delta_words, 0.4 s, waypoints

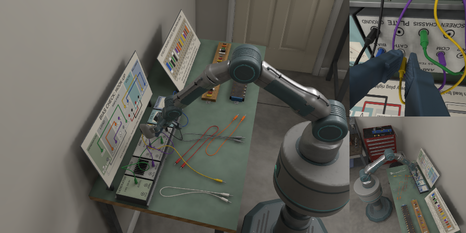R -150 1238 1047, -38 91 19, -51 -3 -86, 10. Base. Camera 1328, -4 73 68, 100 5 0

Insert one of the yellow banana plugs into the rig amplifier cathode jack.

R up 4 away 10 cw 1 close 10 B500501500
